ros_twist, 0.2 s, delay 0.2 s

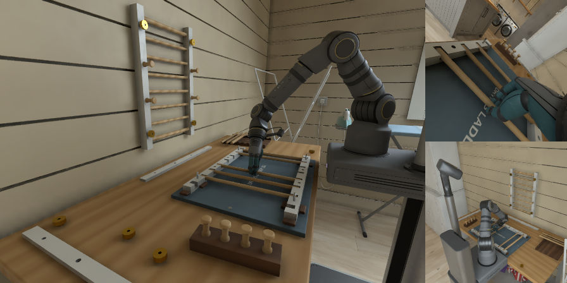R 395 254 33, -2 0 -100, -3 100 0, 7, tips 13 30 105, 15 49 106, 4 50 105. Base. Camera 211 923 309, 45 -86 -24, -88 -47 0

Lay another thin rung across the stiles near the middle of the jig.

twist: {linear: {x: 0.000, y: 0.000, z: 0.000}, angular: {x: 0.00, y: 0.00, z: 0.00}}
gripper: {position: 0.036}
thumb: {thumb_x: -0.001, thumb_y: 0.003, thumb_z: 0.003}
index: {index_x: 0.002, index_y: -0.001, index_z: 0.000}
middle: {middle_x: -0.004, middle_y: -0.009, middle_z: 0.003}
cmd_vel: {linear: {x: 0.000, y: 0.000}, angular: {z: 0.00}}
